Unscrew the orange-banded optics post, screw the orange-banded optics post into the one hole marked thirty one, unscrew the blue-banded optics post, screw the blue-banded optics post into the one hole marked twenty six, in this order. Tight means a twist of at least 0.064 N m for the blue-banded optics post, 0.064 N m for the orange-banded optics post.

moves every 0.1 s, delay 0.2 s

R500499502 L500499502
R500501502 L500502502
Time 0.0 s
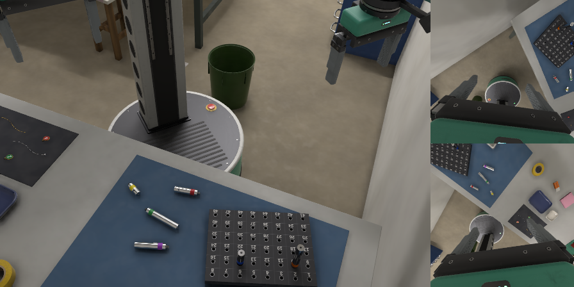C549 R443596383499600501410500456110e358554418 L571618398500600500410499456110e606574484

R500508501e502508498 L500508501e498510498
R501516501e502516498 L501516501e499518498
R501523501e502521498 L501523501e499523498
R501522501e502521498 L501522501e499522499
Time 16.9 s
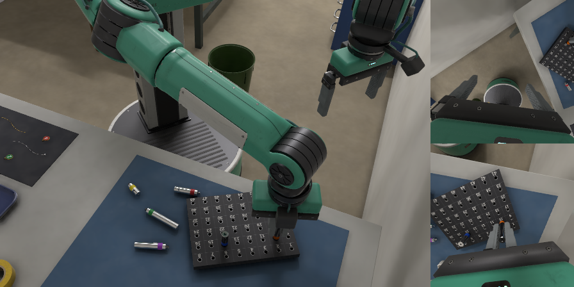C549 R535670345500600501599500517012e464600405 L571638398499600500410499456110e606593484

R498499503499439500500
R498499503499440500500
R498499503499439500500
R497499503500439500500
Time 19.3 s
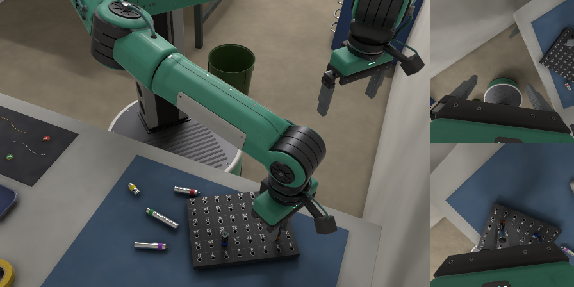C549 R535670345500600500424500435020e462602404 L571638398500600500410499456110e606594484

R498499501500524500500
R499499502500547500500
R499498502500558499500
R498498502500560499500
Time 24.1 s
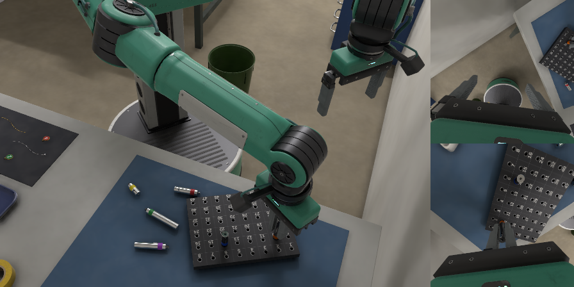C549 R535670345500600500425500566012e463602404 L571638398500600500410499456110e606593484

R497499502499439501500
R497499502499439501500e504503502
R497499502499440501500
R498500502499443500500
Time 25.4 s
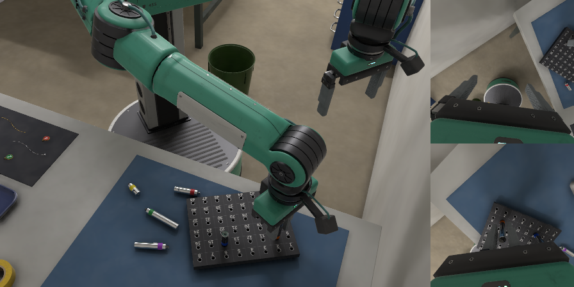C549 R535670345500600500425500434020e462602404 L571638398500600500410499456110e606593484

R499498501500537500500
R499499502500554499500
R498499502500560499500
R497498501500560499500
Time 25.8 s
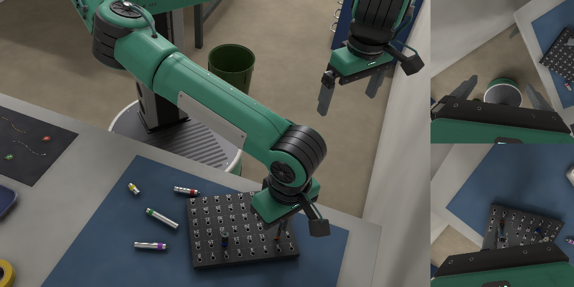C549 R535670345499600500406499465020e463602404 L571638398500600500410499456110e606593484

R498498501500560500500e507500504
R498499502500560500500
R499499502500560499500
R498499502500560499500
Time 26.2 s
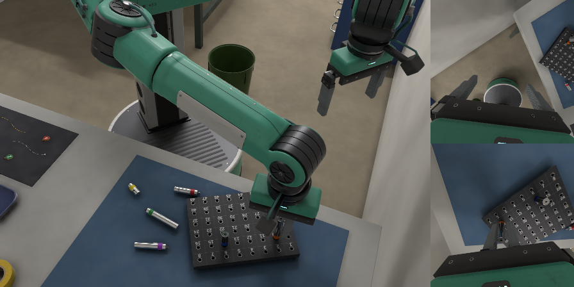C549 R535670345499600500414499551020e464601404 L571638398500600500410499456110e606593484

R498499501500559499500
R498499502500560500500
R498499502500561500500
R499499502500561499500
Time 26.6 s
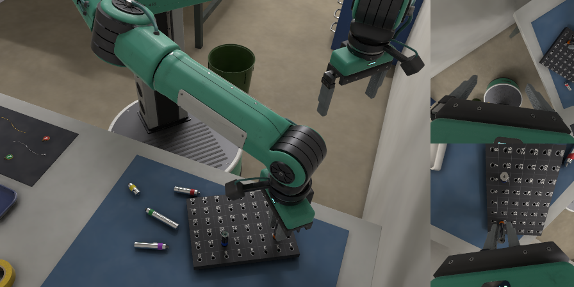C549 R535670345500600500486500599020e464601405 L571638398500600500410499456110e606593484

R499499501500560499500e506499503 Le498501499
R498499501500560499500 Le498506497
R499497502500559500500
R498498502500559500500
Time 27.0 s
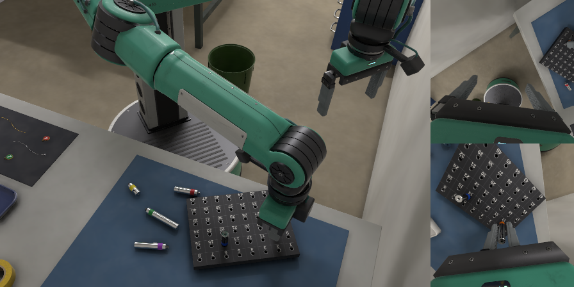C549 R535670345500600501569500572020e464599405 L571638398500600500410499456110e606594484

R498499502500561500500
R498499502500561499500
R499499502500559499500
R498499501500559499500
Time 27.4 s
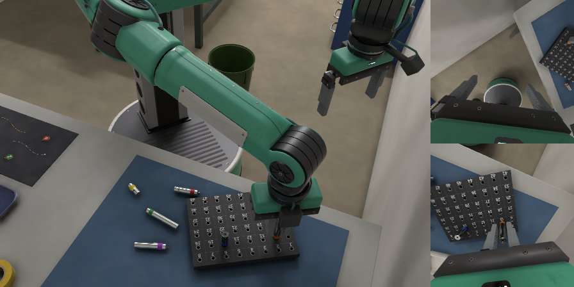C549 R535670345500600500600500490020e464598405 L571638398499600500410499456110e606594484

R499499501500560500500
R498498502500560500500
R499499503500560499500
R498498501500546499480
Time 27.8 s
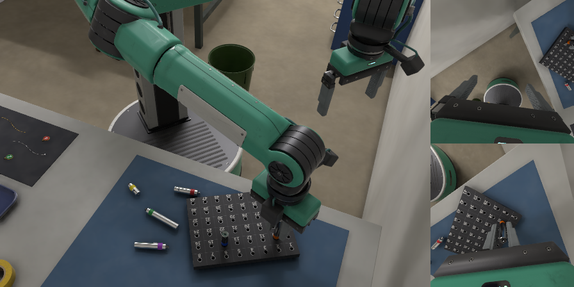C549 R535670345500600500555500417020e464598405 L571638398500600500410499456110e606594484

R498498501500522500500
hold
hold
R498499502500486500500
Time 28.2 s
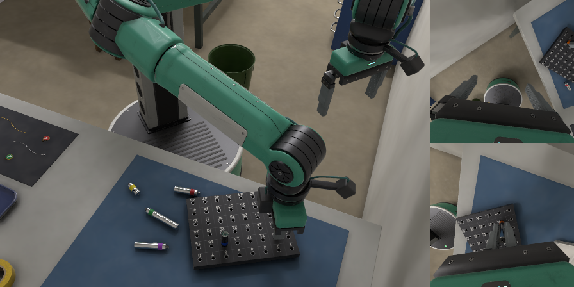C549 R535670345500600500505500400012e464597405 L571638398500600500410499456110e606594484

R498499502499463500500
R498499502499446500500
R498499502499441500500e505504502
R498499502499440500500
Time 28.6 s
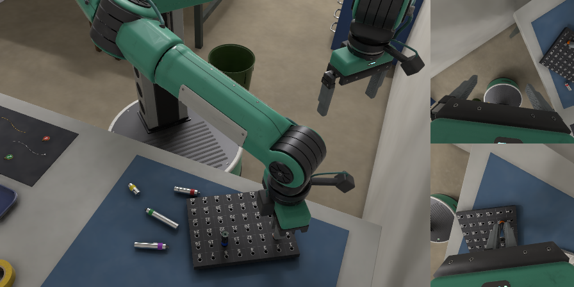C549 R535670345500600501540500408012e464598405 L571638398499600500410499456110e606594484

R498499503499439500500
R498499503499439500500
R498499503499440500500
R498499503499440500500
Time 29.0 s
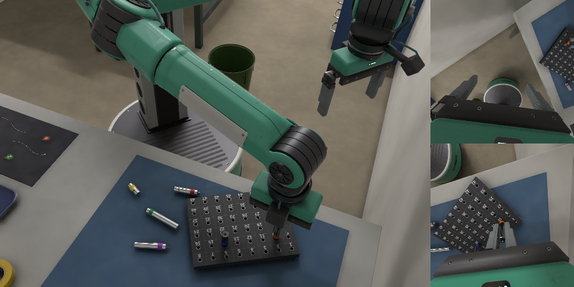C549 R535670345500600501596500474012e464599405 L571638398499600500410499456110e606594484

R498499503499439500500
R498499503499440500500
R497499503499440500500
R497499503499439500500
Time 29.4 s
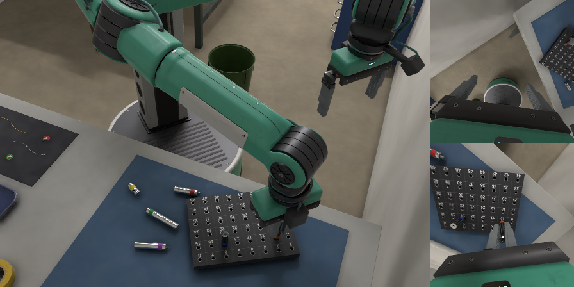C549 R535670345500600501581500559012e464600405 L571638398499600500410499456110e606594484

R497499503499439500500
R497499502499440500500
R497499502500440500500
R497499502500440500500
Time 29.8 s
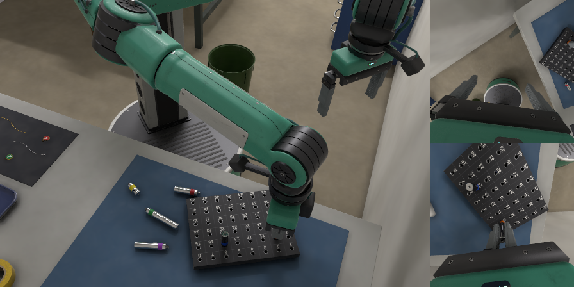C549 R535670345500600500504500600012e464601405 L571638398499600500410499456110e606594484

R497499502499439501500
R497499502499440501500
R497499502500440501500
R497499502499440501500
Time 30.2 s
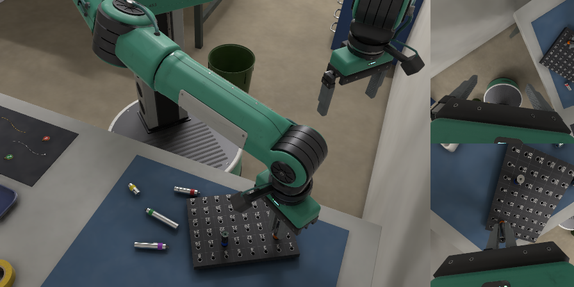C549 R535670345500600500425500566012e463602404 L571638398499600500410499456110e606594484

R497499502499439500500
R497499502499439501500e505502503 Le498501498
R497499502499440501500
R498499502499453501500
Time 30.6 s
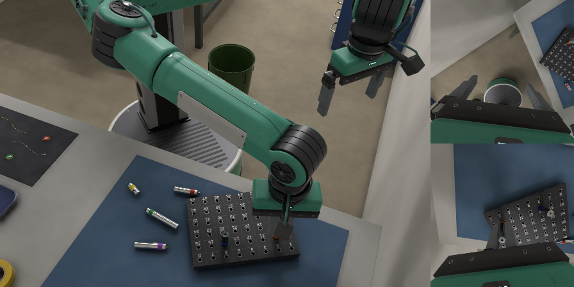C549 R535670345500600500402500482012e463602404 L571638398499600500410499456110e606594484

R498499502499477500500
hold
hold
R498499502500500500510
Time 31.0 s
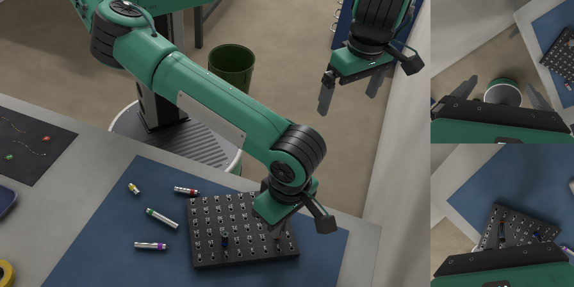C549 R535670345500600500425500434012e462602404 L571638398500600500410499456110e606594484

R498499502500500500508
hold
R498499501499500500500
R498500501499504500500
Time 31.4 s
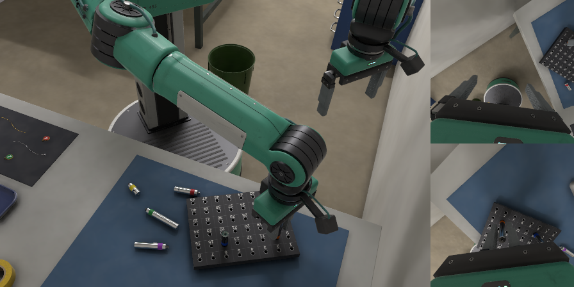C549 R535669345500600500425500434020e463602404 L571638398500600500410499456110e606594484

R498499502500525500500
R498499502500548500500
R499499502500558499500
R499499502500560499500
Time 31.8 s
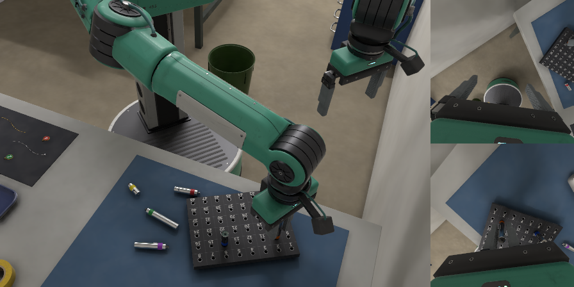C549 R535670345500600500416500446020e462602404 L571638398500600500410499456110e606594484

R498499501500560499500
R498499502500561499500
R498498502500561499500
R498498501500559500500
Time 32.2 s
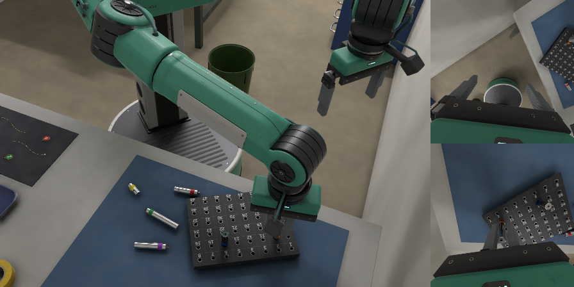C549 R535670345500600500409500541020e463602404 L571638398500600500410499456110e606594484

R499498501500560500500e510501505 Le498501497
R499499502500559499500
R498499502500560499500
R498500502500560499500
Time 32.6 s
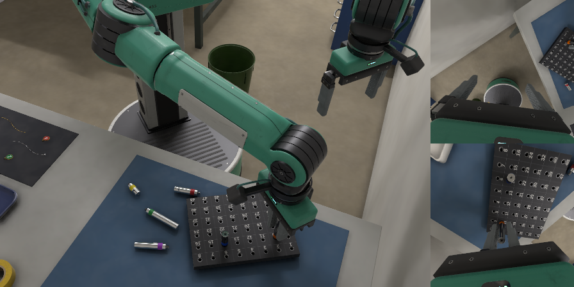C549 R535670345499600500476500597020e464600405 L571638398500600500410499456110e606594484

R499498501500560499500
R498498501500560499500
R498499502500559500500
R498499502500559500500
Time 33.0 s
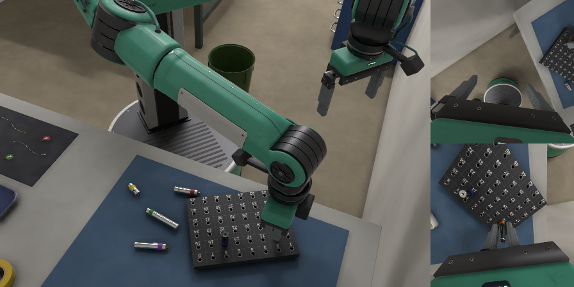C549 R535670345500600501561499579020e463600404 L571638398500600500410499456110e606594484

R499499502500560499500
R499498501500560499500e506500504
R498498501500559500500
R499498502500559500500
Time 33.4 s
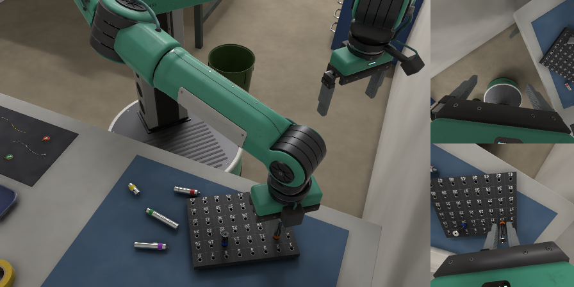C549 R535670345501600500600499502020e464599405 L571638398500600500410499456110e606594484

R498499502500560499500
R498499502500560499500
R498499501500560499500
R499499502500556500480
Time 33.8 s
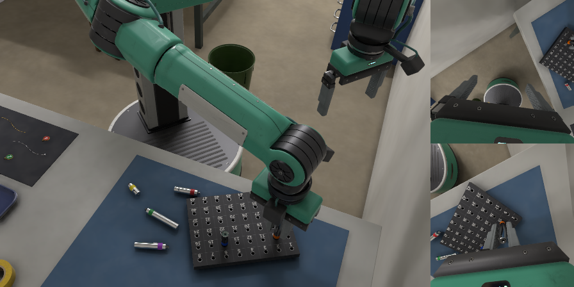C549 R535670345501600500565500424020e464597405 L571638398500600500410499456110e606594484

R499498502500534500500
R498498502500512500500
hold
R498498502500496500500
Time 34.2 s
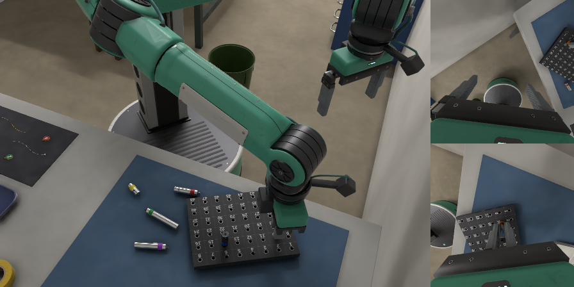C549 R535670345500600500505500400012e464597405 L571638398499600500410499456110e606594484

R498498502500475500500
R498498502499452500500
R498499502499441500500
R498499502499439500500
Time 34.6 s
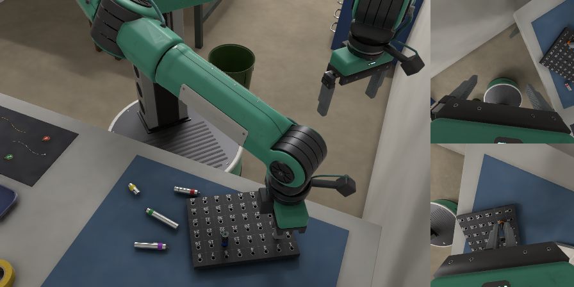C549 R535670345500600500529500404012e464598405 L571638398499600500410499456110e606594484

R498499503499440500500e505503502
R498499503499440500500
R498499503499439500500
R498499503499438500500
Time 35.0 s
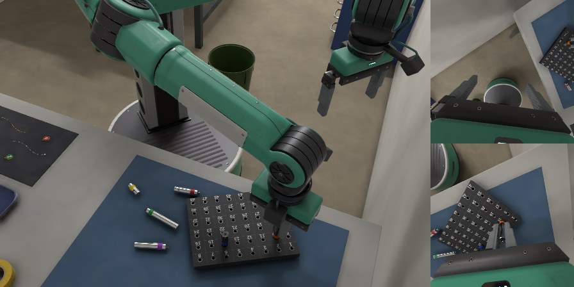C549 R535670345500600501592500462012e464598405 L571638398500600500410499456110e606595484

R498499503499439500500
R498499503499439500500
R497499503499439500500
R497499503499438500500
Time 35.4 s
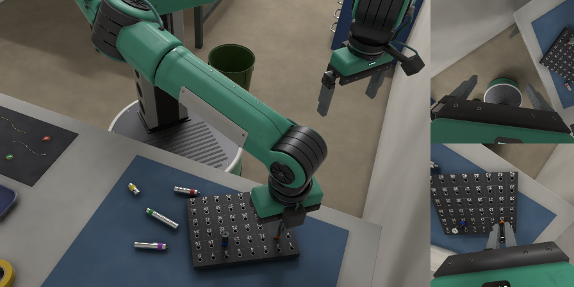C549 R535670345500600501587500549012e464599405 L571638398500600500410499456110e606595484

R497499503500439500500
R497499503500440500500
R497499502499440501500
R497499502499439501500
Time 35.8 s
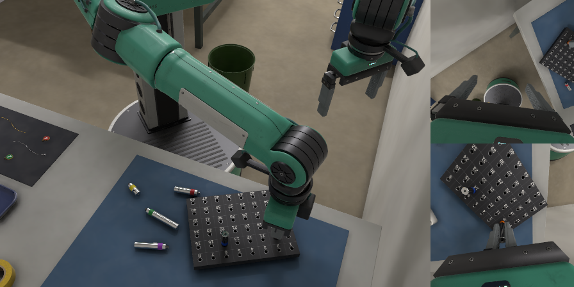C549 R535670345500600501516499599012e464601405 L571638398499600500410499456110e606595484

R497499502500438501500
R497499502499439501500
R497499502499440501500
R497499502499440501500e506503502
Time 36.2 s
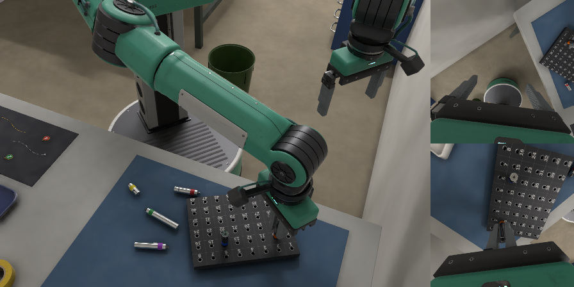C549 R535669345500600500432500573012e463602404 L571638398500600500410499456110e606595484

R497499502499440501500
R497499502499439501500
R497499502499440501500
R497499502499445500500
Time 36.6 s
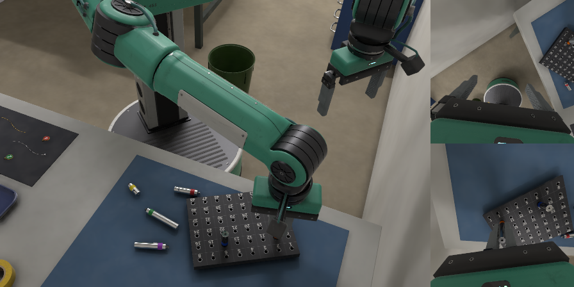C549 R535669345500600500400500493012e463602404 L571638398499600500410499456110e606594484

R498499502499465500500
R498499502499487500500
hold
hold
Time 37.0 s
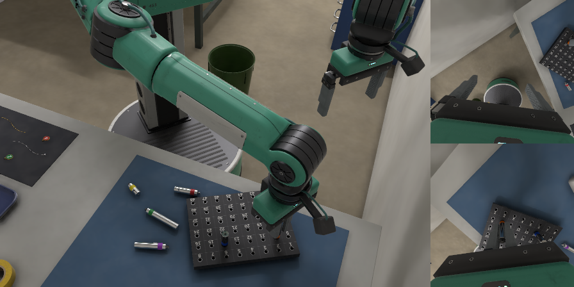C549 R535669345500600500424500435012e462602404 L571638398499600500410499456110e606594484

R498499502499500500510
R498499502499500500508
hold
R498499501
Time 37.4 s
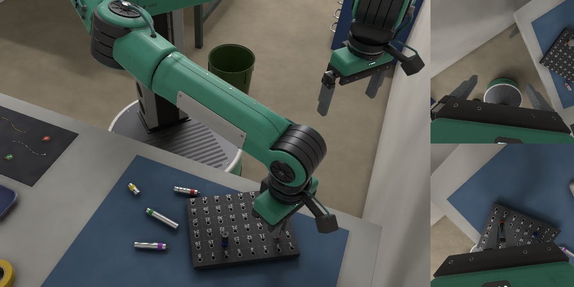C549 R535669345500600500425500434022e462602404 L571638398500600500410499456110e606594484

R498499501500504500500
R498499501500525500500
R499499502500548500500
R499499502500558499500
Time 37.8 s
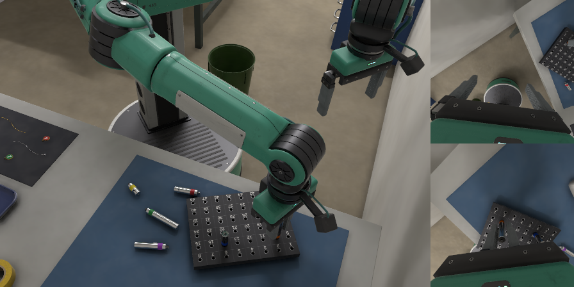C549 R535669345500600500421500439020e462602404 L571638398500600500410499456110e606594484

R499499502500559499500
R498498502500560499500
R499499502500560499500e508500504 Le498500498
R498499501500561499500
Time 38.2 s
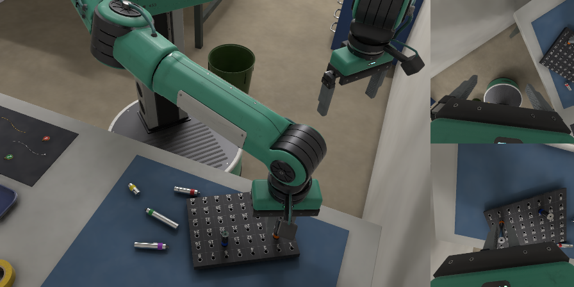C549 R535669345500600500400500509020e463602404 L571638398500600500410499456110e606594484

R499498502500561499500
R498498502500560499500
R498499502500559500500
R498499501500559500500
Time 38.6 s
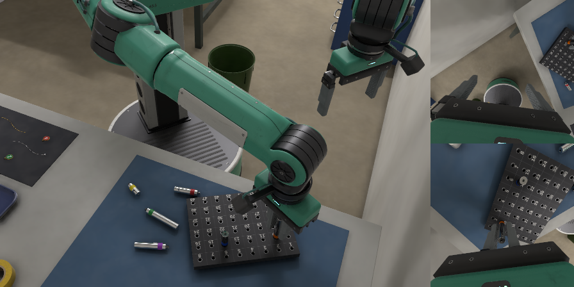C549 R535669345500600500455500589020e463600404 L571638398500600500410499456110e606594484

R499499502500560499500
R498498502500560499500
R498498501500560499500
R498499501500561499500
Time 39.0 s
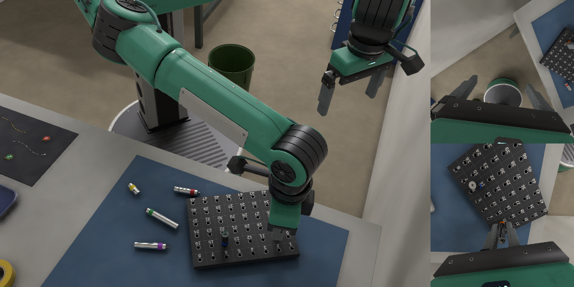C549 R535670346500600500540500591020e464600405 L571638398500600500410499456110e606594484

R499499502500560499500
R498499502500560500500e507500504
R498499502500560500500
R499498502500560499500
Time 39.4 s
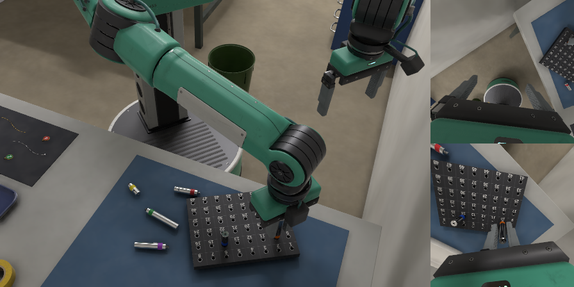C549 R535669345500600500597499525020e464599405 L571638398500600500410499456110e606594484

R499499502500559499500
R498499501500560500500
R498499501500560500500
R499498502500560499500
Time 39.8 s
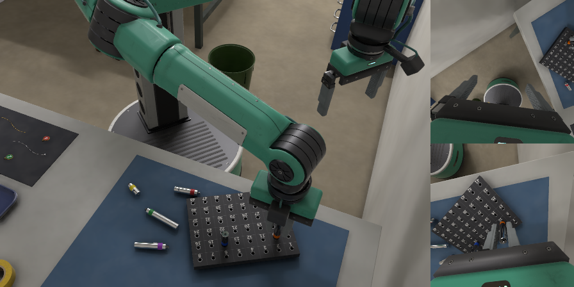C549 R535670345500600500580500440020e464598405 L571638398500600500410499456110e606594484

R499498502500560499500
R498499501500560499500
R498499502500556499480
R498499502500535500500
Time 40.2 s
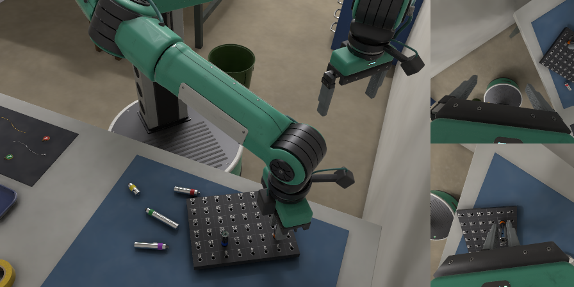C549 R535669345500600500503500400020e464597405 L571638398500600500410499456110e606594484

R498498502500512500500
R499499502500502500500e508503505
R499499502500496500500e508503505
R499499502499475500500e505507501
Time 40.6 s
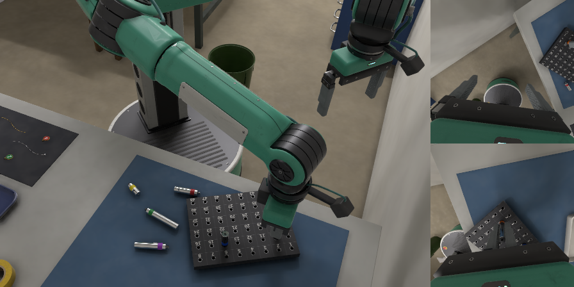C549 R535669345500600500461500408012e465596405 L571638398500600500410499456110e606594484

R499498502499452501500
R498498502499441501500
R498498502499440501500
R498498503499439501500
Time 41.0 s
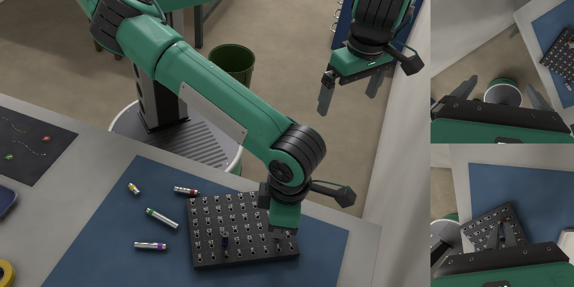C549 R535669345500600500507500400012e464597405 L571638398500600500410499456110e606594484

R499498503499440501500
R499498503499439501500
R498498503499439500500
R498498503499439500500
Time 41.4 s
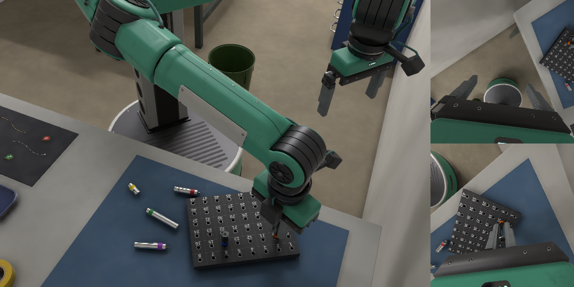C549 R535669345500600501582500442012e464599405 L571638398500600500410499456110e606594484

R498498503499439500500
R498498503499439500500
R498498503499439500500
R498497503499439500500
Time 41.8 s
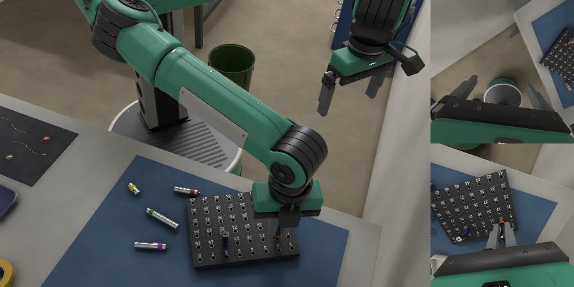C549 R535669345500600501596500528012e464600405 L571638398499600500410499456110e606594484

R497497503499440500500
R497497503499439500500e503502501
R497497503499440500500
R497497503499440500500
